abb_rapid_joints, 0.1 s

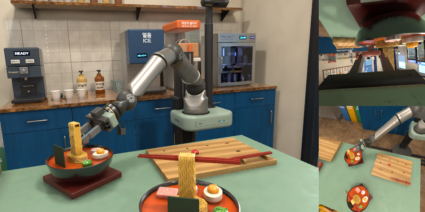R joints 44 56 -11 69 36 -10 -23, 555 -680 977, 44 -80 -41, 88 48 -1, 43. Torso joints 501. Base. Camera 1391 -696 1224, -93 32 -19, 33 94 -3
MoveAbsJ [44.2,55.5,-11.0,68.9,35.7,-10.2,-22.9], vmax, fine, tool0;
g_MoveTo 42.6;
Set_torso [500.8];
Set_base [0.0,0.0,0.0];

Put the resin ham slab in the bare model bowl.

MoveAbsJ [44.1,55.8,-11.1,68.7,35.8,-10.3,-22.9], vmax, fine, tool0;
g_MoveTo 32.6;
Set_base [0.0,-0.1,0.0];
